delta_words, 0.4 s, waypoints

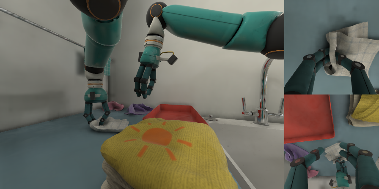R 13 8 341, -15 97 17, -45 9 -89, 40, tips 0 -29 146, 12 28 147, -12 28 147. L -190 139 399, 3 100 1, 99 -3 11, 3, tips 0 13 146, 12 -7 148, -12 -8 148. Base. Head -3 3. Camera 157, 0 5 100, 100 0 0

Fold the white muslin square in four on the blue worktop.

R right 0 open 1t500500500i500500500m500500500 L right 1 down 4 tipaway 0 close 3t500471484i500524487m500523488 B500500500 E501501
